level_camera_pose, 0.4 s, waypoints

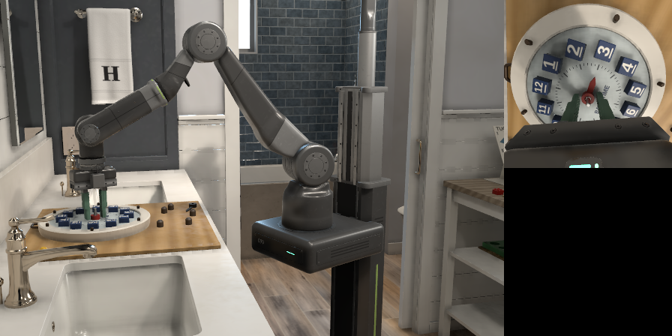R -417 367 1379, 0 100 0, 82 0 57, 31. Base. Camera 1315, 0 17 98, 100 0 0
R396592595500600500582500557031 B500500500

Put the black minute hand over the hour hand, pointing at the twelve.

R396583595500600500582500557031
